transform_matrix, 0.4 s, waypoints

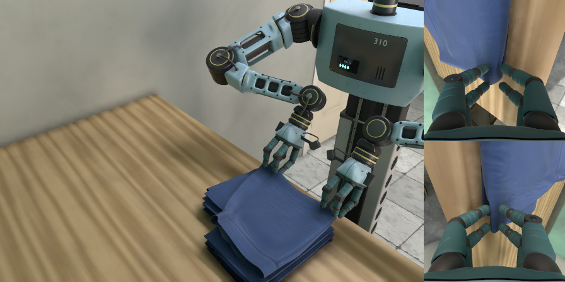R 389 -93 80, 58 -12 -80, 79 -13 59, 12, tips 18 -14 131, 19 14 131, -19 15 131, -19 -14 130. L 432 115 79, 58 -12 -80, -79 17 -60, 18, tips 18 17 131, 19 -17 130, -19 -16 130, -19 16 131. Base. Camera 1172 374 778, -62 -55 -56, -66 75 -1
right matrix: 0.172 0.794 0.583 0.389 0.985 -0.126 -0.118 -0.093 -0.021 0.594 -0.804 0.080; gripper: 0.012; thumb: 0.018 -0.014 0.131; index: 0.019 0.014 0.131; middle: -0.019 0.015 0.131; ring: -0.019 -0.014 0.130
left matrix: -0.206 -0.785 0.584 0.432 -0.979 0.166 -0.122 0.115 -0.001 -0.596 -0.803 0.079; gripper: 0.018; thumb: 0.018 0.017 0.131; index: 0.019 -0.017 0.130; middle: -0.019 -0.016 0.130; ring: -0.019 0.016 0.131
base: 0.000 0.000 0.000

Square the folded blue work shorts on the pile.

right matrix: 0.170 0.827 0.536 0.368 0.985 -0.131 -0.111 -0.089 -0.021 0.546 -0.837 0.082; gripper: 0.031; thumb: 0.018 -0.026 0.132; index: 0.019 0.026 0.132; middle: -0.019 0.026 0.132; ring: -0.019 -0.026 0.131
left matrix: -0.207 -0.819 0.536 0.411 -0.978 0.171 -0.116 0.119 0.003 -0.548 -0.836 0.081; gripper: 0.035; thumb: 0.018 0.026 0.132; index: 0.019 -0.026 0.131; middle: -0.019 -0.026 0.131; ring: -0.019 0.026 0.132
